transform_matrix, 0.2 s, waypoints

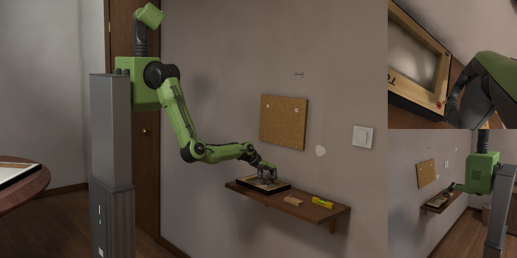R 522 -391 927, 6 -28 -96, 98 -19 12, 0, tips 18 36 106, 19 52 108, 7 44 68, -10 41 61. Base. Camera -789 -1494 1517, 60 78 -19, 79 -61 2
matrix: 0.210 0.976 0.062 0.522 0.943 -0.185 -0.278 -0.391 -0.259 0.117 -0.959 0.927; gripper: 0.000; thumb: 0.018 0.036 0.106; index: 0.019 0.052 0.108; middle: 0.007 0.044 0.068; ring: -0.010 0.041 0.061
base: 0.000 0.000 0.000

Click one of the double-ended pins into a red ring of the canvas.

matrix: 0.200 0.976 0.088 0.522 0.946 -0.169 -0.278 -0.392 -0.257 0.139 -0.957 0.927; thumb: 0.018 0.039 0.105; index: 0.020 0.049 0.106; middle: 0.006 0.044 0.069
